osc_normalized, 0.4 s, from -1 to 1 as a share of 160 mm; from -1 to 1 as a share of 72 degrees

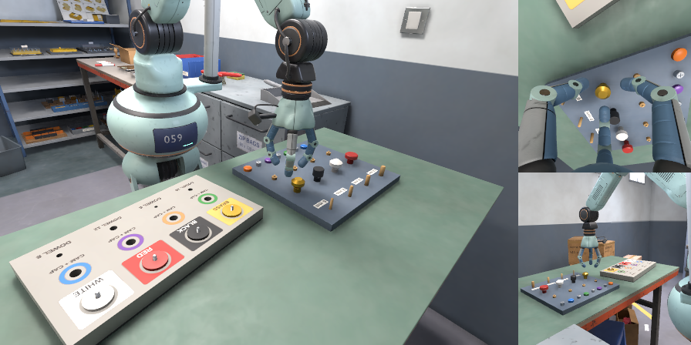R 498 91 95, 1 -1 -100, -75 67 -1, 50, tips 0 -33 147, 28 17 146, -29 16 146. Base. Camera 922 -316 383, -70 53 -47, 59 81 4

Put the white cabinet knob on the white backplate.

[-0.039, 0.583, -0.003, 0.000, -0.001, 0.331, 0.29, 0.000, 0.000, 0.000, 0.000, 0.000, 0.000, 0.000, 0.000, 0.000, 0.000, 0.000, 0.000]
